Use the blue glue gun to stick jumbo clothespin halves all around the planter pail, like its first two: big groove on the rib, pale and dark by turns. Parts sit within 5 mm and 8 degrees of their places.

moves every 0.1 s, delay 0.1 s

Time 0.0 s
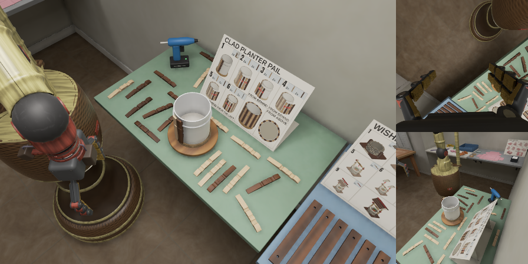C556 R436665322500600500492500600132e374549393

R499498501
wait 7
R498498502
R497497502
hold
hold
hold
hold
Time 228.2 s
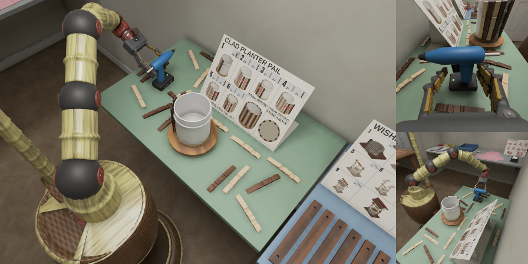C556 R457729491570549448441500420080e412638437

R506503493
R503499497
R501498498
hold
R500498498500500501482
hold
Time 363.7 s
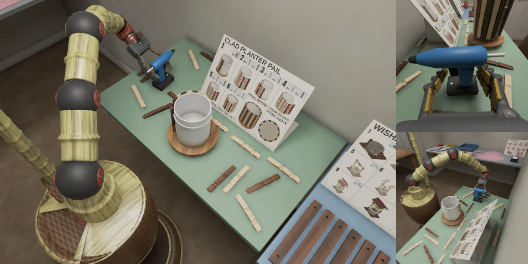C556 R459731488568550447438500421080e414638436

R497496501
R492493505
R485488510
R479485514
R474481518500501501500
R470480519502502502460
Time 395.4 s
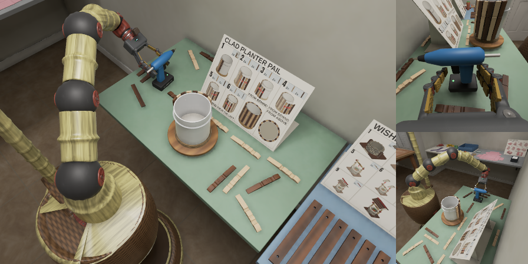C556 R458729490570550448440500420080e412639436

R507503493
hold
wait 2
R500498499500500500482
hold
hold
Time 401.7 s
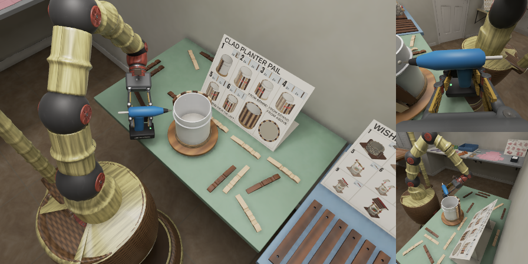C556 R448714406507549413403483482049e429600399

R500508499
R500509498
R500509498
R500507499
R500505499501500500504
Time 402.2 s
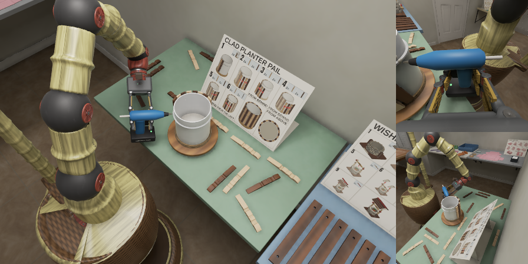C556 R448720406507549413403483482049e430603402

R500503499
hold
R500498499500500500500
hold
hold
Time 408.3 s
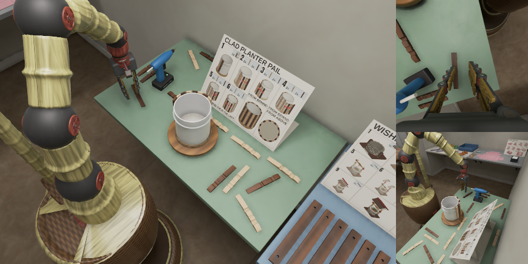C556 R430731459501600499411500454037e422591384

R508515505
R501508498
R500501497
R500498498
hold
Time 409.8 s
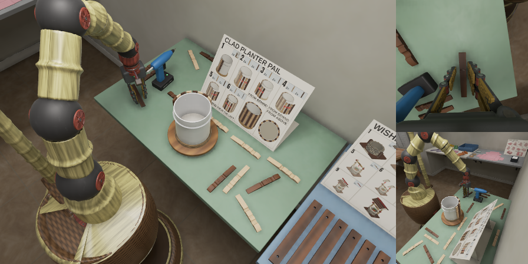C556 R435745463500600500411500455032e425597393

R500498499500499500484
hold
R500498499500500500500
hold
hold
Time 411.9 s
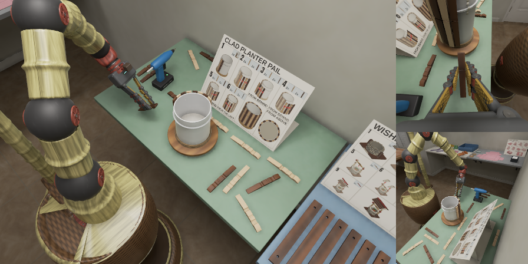C556 R450725436563569465451500413018e412597393

R519481466489478470500
R519481466492478470500
R519482468494479470500
R520484472497482473500
R521487479498485479500
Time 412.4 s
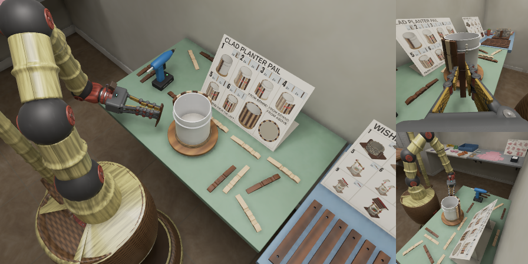C556 R460716419597522488487500401018e402602394

R519492486499491487500
R514496492500496494500
R507498497
R502498498500499499497
R500499498500500499497
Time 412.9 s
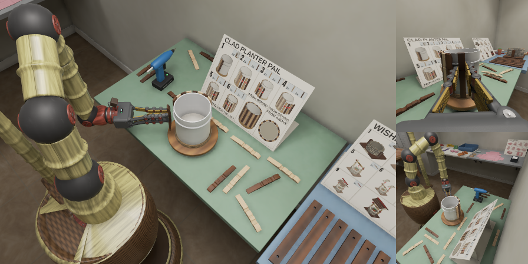C556 R468713413600501502502500400018e402609399

R500499498500500500500
R500499499
hold
hold
R501499498
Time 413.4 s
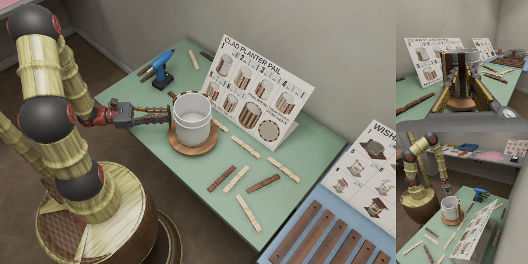C556 R468713413600500503503500400018e402609399

R503501498
R504502497500499500500
R505502497
R504500498
R504499499
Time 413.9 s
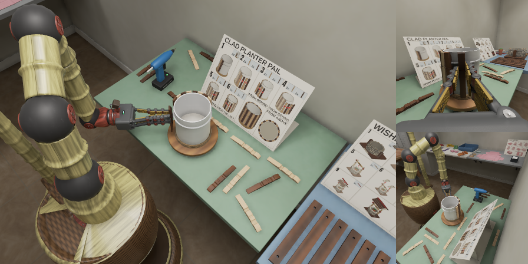C556 R470714412600500503503500400018e403610400

hold
R502499498
hold
R501498498
hold
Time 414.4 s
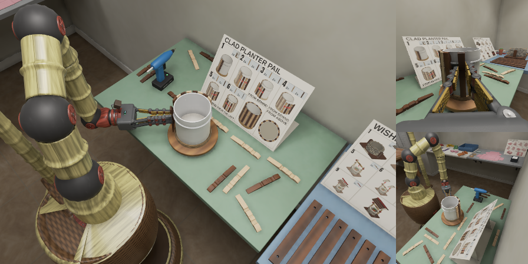C556 R471714412600500504504500400018e404610400

R501498499
hold
R501499499
R500499499
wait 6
R501498498
hold
hold
hold
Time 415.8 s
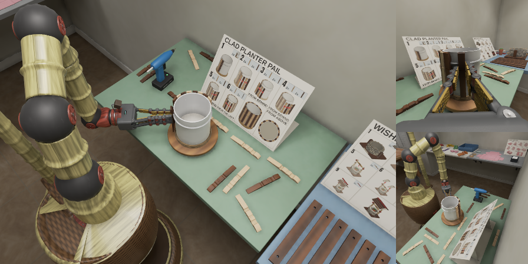C556 R471714412600500504504500400018e404610400

hold
hold
hold
hold
R501498499500500500497
R501498499500500500497
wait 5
R501499498501500500510
R501499498501500500509
hold
R501498499500500500500
hold
hold
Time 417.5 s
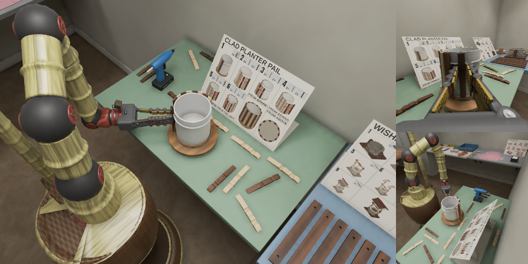C556 R472714412600500504504500400026e404610400

R498499499
R495499499
R489499498
R481498497
R476498498
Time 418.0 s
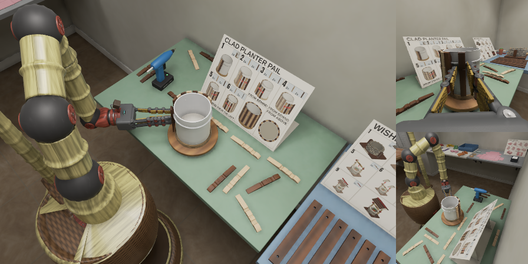C556 R470714412600500504504500400028e402610400

R477498498
R485499498
R494499499
hold
hold
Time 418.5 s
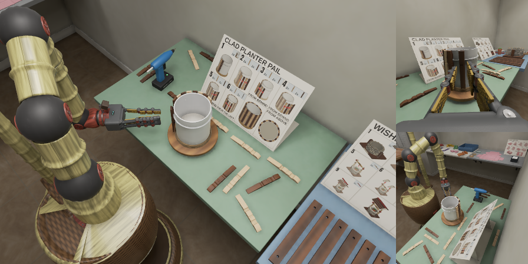C556 R460714412600500504504500400028e395610398

hold
R503498490500506504512
R509497480500513509500
R517496466503524516500
R522495454505534521500
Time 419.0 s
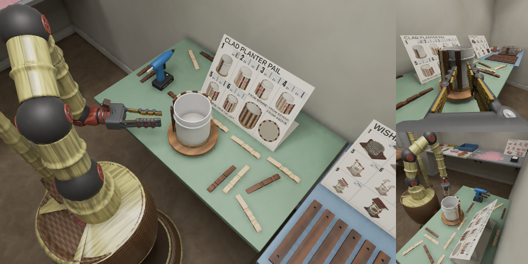C556 R462714408600506495495500400028e398606395

R524494450508537523500
R522495450510537523500
R520495453513535520500
R518495457514533517500
R518495460515532515500
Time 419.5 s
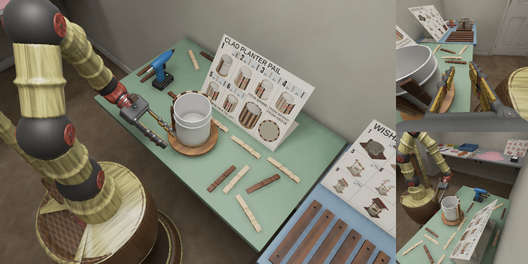C556 R474712385570546445438501422040e420588373

R520499464516531512500
R524502469517529509500
R527505473517529508500
R531509478518529506500
R536514482519530504500
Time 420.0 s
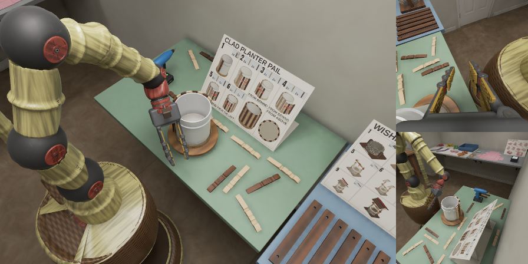C556 R485713367522575438406500466040e430583354

R541517483521531502500
R545519483523533499500
R549521482524536495500
R551523481524538491500
R552524482523537489500
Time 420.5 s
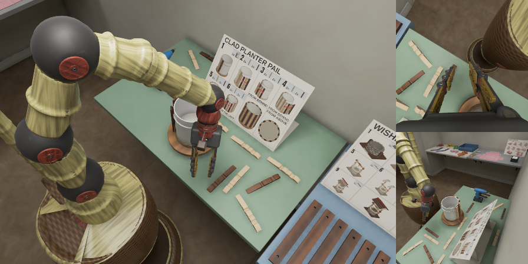C556 R507722359491595469403499525040e445584349

R543525484518531489500
R531525488512522490500
R515520494506512493500
R504514499
R499507501500501498500
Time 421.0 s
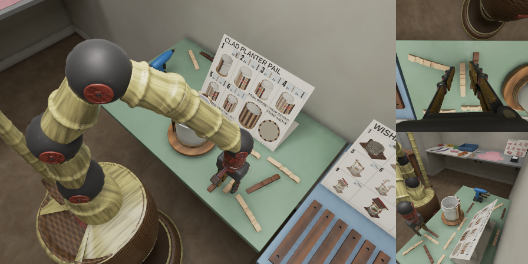C556 R527735352499600500426499567040e457589342

hold
hold
R498499499500500500500
hold
R499499500
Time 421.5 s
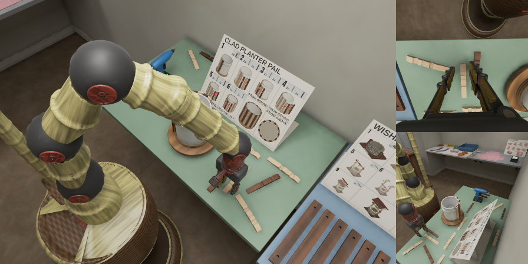C556 R527737352500600500426500567040e458590342

R499499501
R498499502
hold
hold
hold
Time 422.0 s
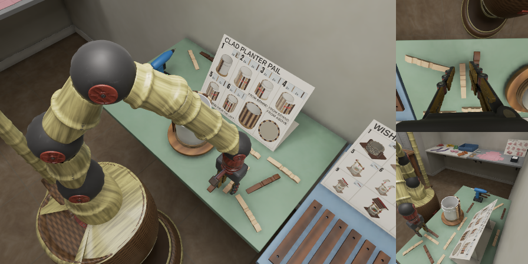C556 R527738353500600500426500567040e458590342

R499503500500500500490
R498509501
R498515501
R498516500
R498513500
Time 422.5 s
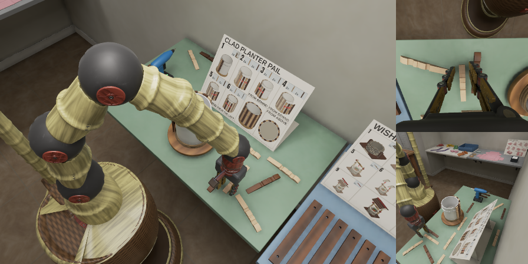C556 R527743353500600500426500567036e461591343

R499508500
hold
hold
hold
R499499500500500500488
hold
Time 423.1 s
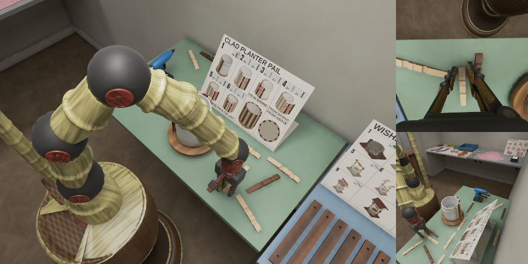C556 R527746353500600500426500567030e464593343

hold
hold
hold
hold
hold
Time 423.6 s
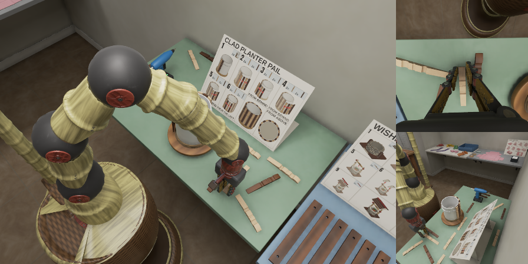C556 R527746353500600500426500567019e464593343

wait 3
R499492500
R498484500
R492471502499503500500
R484461505498507502500
R474453510496513504500
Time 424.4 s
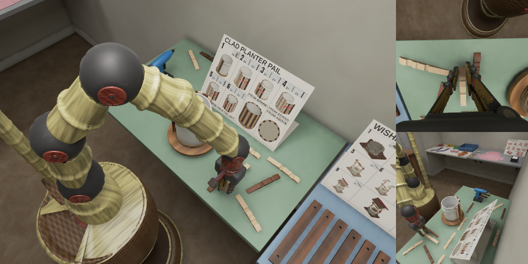C556 R526742353500600500426500568019e460590343

R466450513495517506500
R461449515494519508500
R459450516495521509500
R458451516495521510500
R458452517496522510500
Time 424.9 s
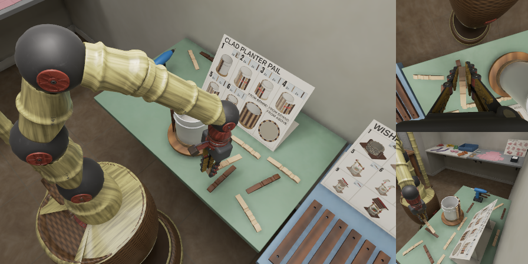C556 R509716360489599493451500587019e438582342

R458459524497523511500
R458469531498525512500
R458482541499528514500
R458492547500530515500
R458498551501531516500
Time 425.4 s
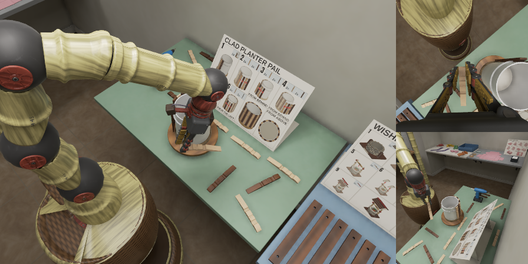C556 R487698374469595497492500600019e426579340

R458498552503532515500
R457498553505532515500
R457497552507532514500
R458498553509532513500
R459498553510532512500
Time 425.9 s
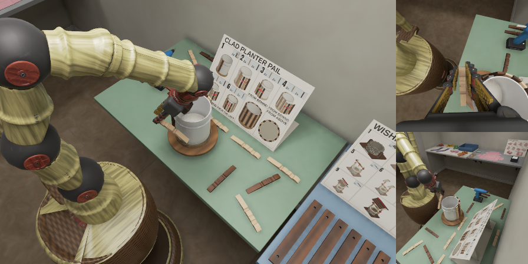C556 R465697402451584524545501589019e425579341

R460498553511532511500
R461497553511531510500
R464498553510526508500
R468500554509520505500
R474502557506512503500
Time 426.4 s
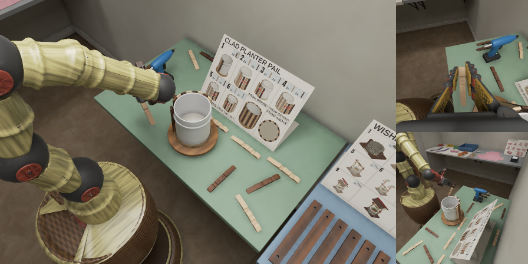C556 R444697431460569561584500554019e416580335

R477504558
R478504560
R478504560
R478504559
R478505556503501501500
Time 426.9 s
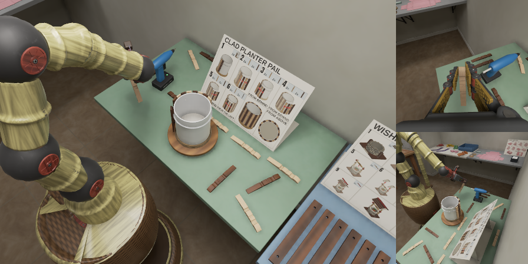C556 R432700462465565567589501546019e423582348

R481509546510501505500e511514544
R486514533518500509500
R494520516527500514500
R501520504533501516500
R505518497530502514500
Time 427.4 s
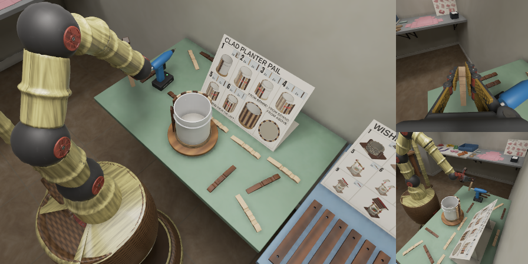C556 R423705483459550576589501546019e430592370

R505512497522502510500
R502506498512501506500
hold
hold
hold
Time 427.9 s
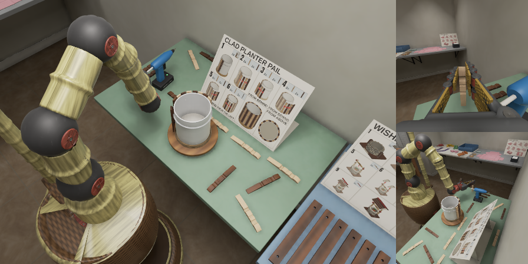C556 R424713483455511589589500545019e439608386

hold
hold
R501498498
R501498497
hold
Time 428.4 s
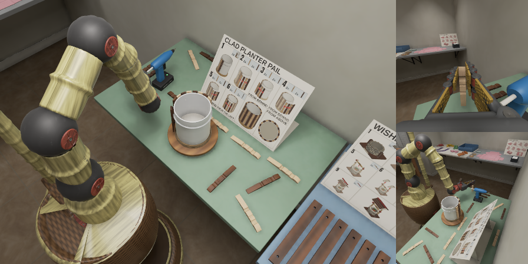C556 R424713483455510589589500545019e439608386

hold
hold
R501502498
R502507496
R504509491500500499500
R506508487499500499500
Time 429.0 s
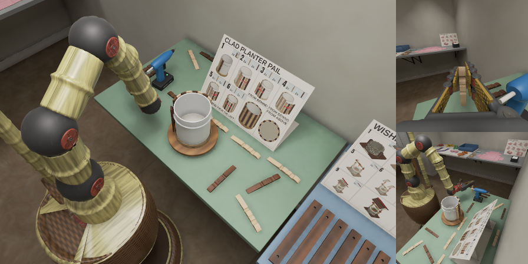C556 R425714482455511589589500545019e440609387

R508505482496500498500
R510504477494500497500
R512507473490500495500
R514511471487500494500
R513515472485500492500
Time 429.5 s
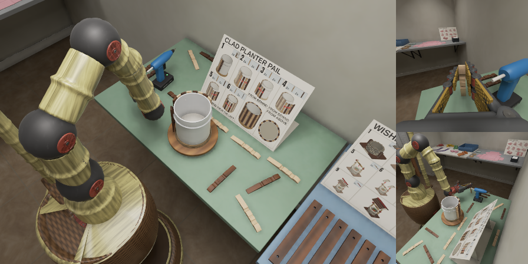C556 R429718473456520588589500545019e442606381

R512517475483500491500
R509518480483500491500
R508518484483500492500
R506518487483500492500
R505515490483500491500
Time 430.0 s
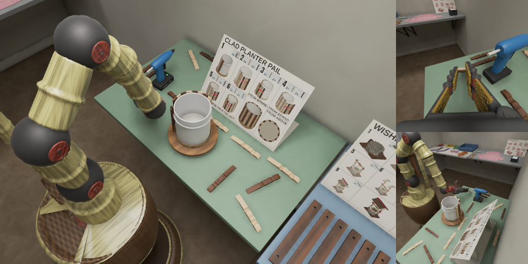C556 R435726462460546579589500545019e440598372

R504514490483500491500
R503514492483500491500
R503514494483500491500
R502512496483500491500
R501511497484500492500
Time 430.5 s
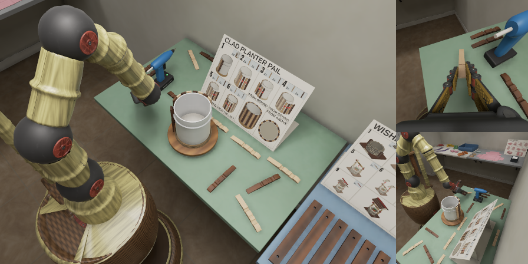C556 R437736457470575559589500545019e435592372

R500510498484500492500
R500509499484500492500
R500507499485500492500
R499506500486499493500
R499505500486499493500
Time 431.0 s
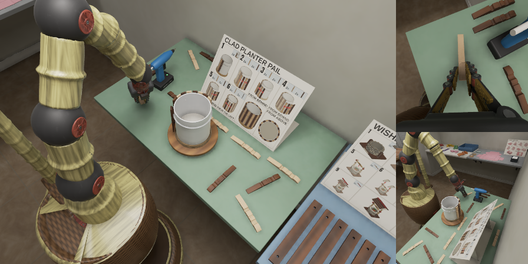C556 R438741457481591537589500545019e432589381

R499505499487500493500
R500504499488500494500
R500502499491500495513
R501500499
hold
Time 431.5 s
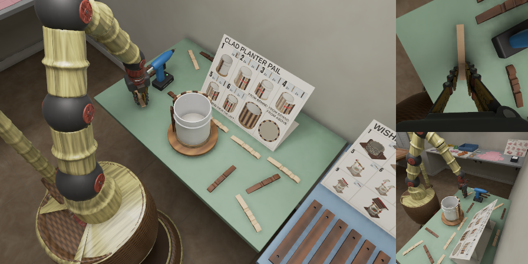C556 R437745458493599514589500545019e429590389

hold
hold
R500499499499500500500
hold
hold
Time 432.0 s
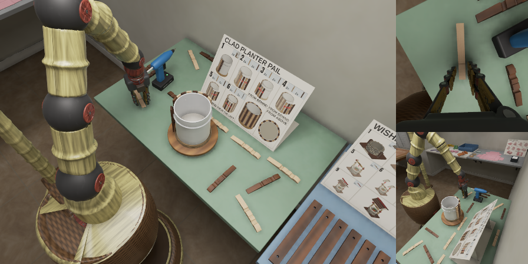C556 R437745457494599512589500545032e429590390

hold
hold
hold
R500491498
R500482496501499500540
R498470495503492501540
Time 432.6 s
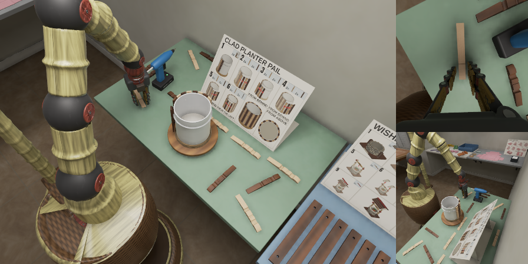C556 R437744457494599512589500545032e428590389

R495462493504483502540
R491460494505472505540
R487463494506464507540
R484464495506457509540
R481462494505452511537
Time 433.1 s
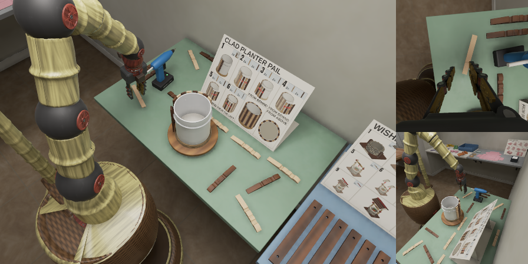C556 R434727455483597516567500574043e427583374

R482465496504448513500
R486471500502447515500
R492482505499447515500
R498491510496447514500
R501497512493447513500
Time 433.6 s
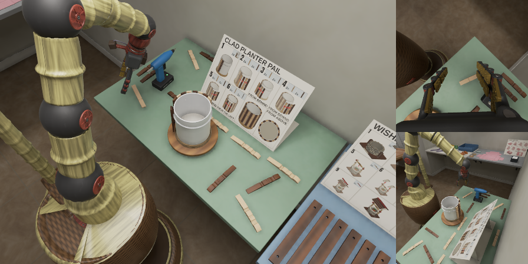C556 R426711455457590492482500598080e431586380

R502499513491447512500
R502499512489448510500
R502499512488448508500
R503499513487448505500
R504499514486447503500
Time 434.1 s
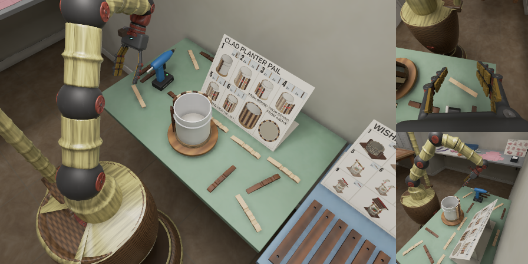C556 R427710462473576441409500542080e430606411

R504499514486447500500
R504498515486447497500
R505498517488449494500
R506500521489452493500
R512504530492462494500
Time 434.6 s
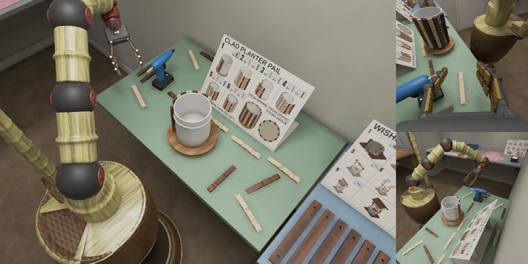C556 R429710469531561427408500460080e410620426

R518509541495475495500
R524514549498487497500
R526517551
R523514543
R516509529
